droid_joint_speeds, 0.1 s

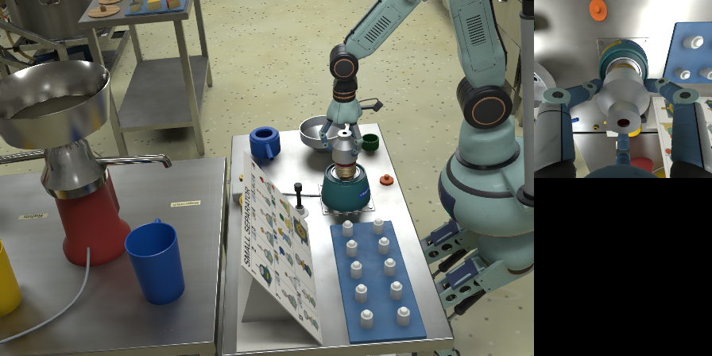R joints 6 -1 129 1 41 -66, 316 -34 182, 0 -1 -100, 50 86 -1, 64, tips 0 -40 146, 35 21 146, -35 21 146. Torso joints 183. Base. Camera 488 1333 1063, 3 -82 -58, -100 2 -9

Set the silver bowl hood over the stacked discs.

[0.00, 0.03, 0.03, 0.00, -0.05, 0.00, 0.65, 0.000, 0.000, 0.000, 0.000, 0.000, 0.000, 0.000, 0.000, 0.000, 0.000, 0.000, 0.000, 0.00]
